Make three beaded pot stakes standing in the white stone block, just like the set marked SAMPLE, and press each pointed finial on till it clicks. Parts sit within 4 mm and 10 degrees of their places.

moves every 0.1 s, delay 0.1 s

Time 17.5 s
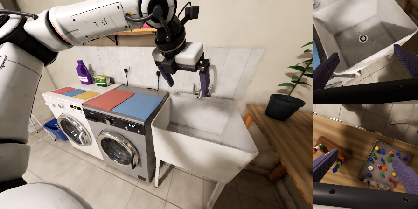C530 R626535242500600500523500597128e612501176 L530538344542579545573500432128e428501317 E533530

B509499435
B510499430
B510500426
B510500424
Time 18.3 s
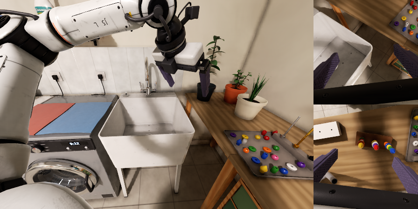C530 R626535242500600500523500597128e612502176 L530538344542579545573500432128e428501317 E533530

B511499417
B511499418
B511499419
B511499421
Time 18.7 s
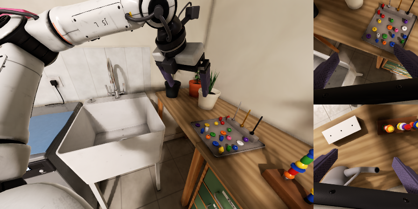C530 R626535242500600500523500597128e612502176 L530538343542579545573500432128e428501317 E533530

B511500423
B510500425
B509499428
B509499432
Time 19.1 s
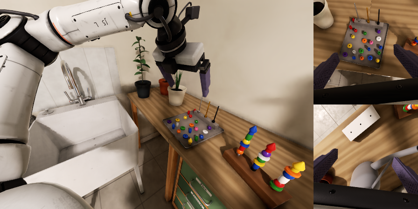C530 R626535242500600500523500597128e612502176 L530538343542579545573500432128e428501317 E533530

B509500437
L499500501 B508500442
B507500447
B507499452
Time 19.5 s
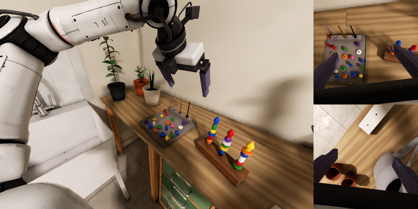C530 R626535242500600500523500597128e612502176 L530538343542579545573500432128e428501317 E533530

R500500500 B506499457
R500500501 L500500500 B505500463
B504500470
B503500477
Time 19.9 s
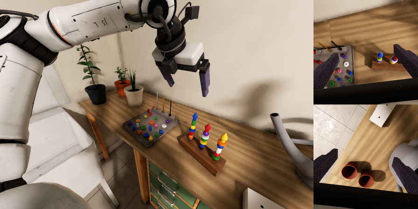C530 R626535242500600500523500597128e612502176 L530538344542579545573500432128e428501317 E533530

R500500501 L499500500 B502500484
R500500501 B501500491
hold
hold
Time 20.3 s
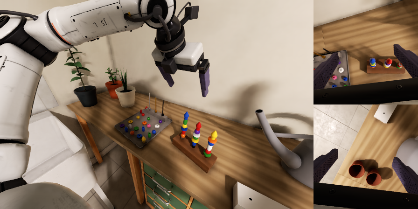C530 R626535242500600500523500597128e612501176 L530538343542579545573500432128e428501317 E533530

hold
hold
E496501
E476505
E446510
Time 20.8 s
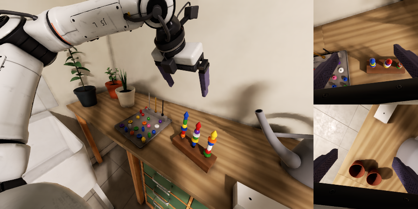C530 R626535242500600500522500597128e612501177 L529538344542579545573500432128e427501317 E533530

E418515
E408517
E420515
E449510
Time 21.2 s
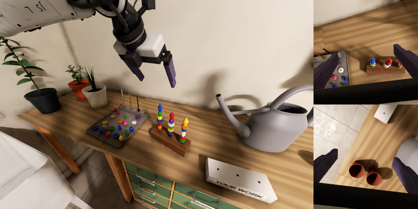C534 R616534278500600500494500600128e622500211 L495537347528579555590500456128e405500293 E516533

hold
hold
hold
hold
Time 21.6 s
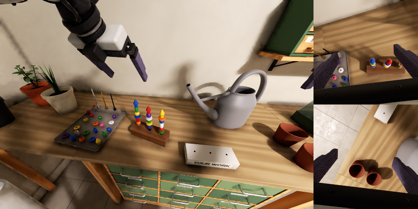C535 R606533297500600500476500597128e623499233 L474536344517579559596500472128e395499275 E506535

hold
hold
L493505503500499500460
L485511507501497500460
L474519512501496500460
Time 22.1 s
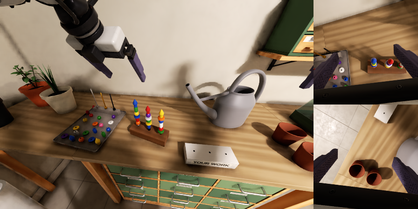C536 R605533298500600500476500597128e623499233 L471538345516579560596500473128e394500275 E506535

L466526516502495500500
L459531519502493500500
L454534521502492500460
L452535522503492500460e479523488
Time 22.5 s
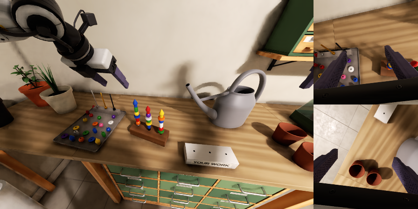C536 R605533298500600500476500597128e623499233 L456550353511577563598500482077e386508273 E506535

L452535521503492500461
L453534521502492500500
L453535521502492500500
L452535522503491500500
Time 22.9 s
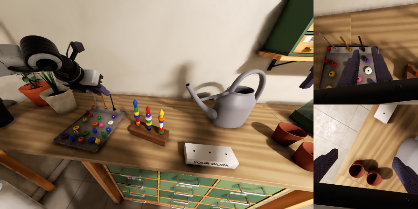C536 R605533298500600500476500597128e623499233 L434565362504575566600500494028e377519268 E506535

L453535521503491500500
L453536521503492500500e493513493
L455536521503493500500
L466536518502494500500
